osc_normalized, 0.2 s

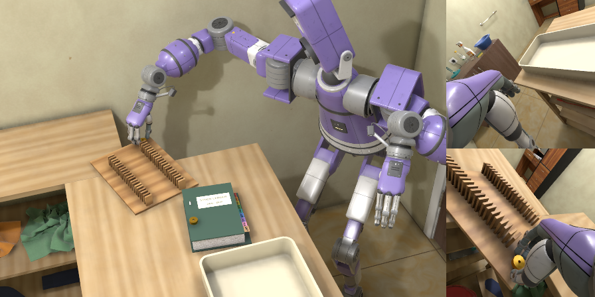R 341 -586 24, 0 0 -100, 100 -4 0, 27, tips 15 26 124, 24 68 125, 6 67 125, -10 41 65. L 421 299 205, 0 0 -100, -97 -25 0, 96, tips 15 12 123, 21 -106 124, 4 -106 125, -13 -107 122. Base. Camera 1642 659 1378, -64 -45 -62, -55 83 -4

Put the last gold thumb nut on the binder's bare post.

[0.000, 0.000, 0.000, 0.000, 0.000, 0.000, 0.57, -0.001, 0.013, 0.000, 0.000, -0.020, 0.000, 0.000, -0.026, 0.000, 0.000, 0.000, 0.000, 0.000, 0.000, 0.000, 0.000, 0.000, 0.000, -1.00, 0.000, 0.000, 0.000, 0.000, 0.000, 0.000, 0.000, 0.000, 0.000, 0.000, 0.000, 0.000, 0.000, 0.000, 0.000]
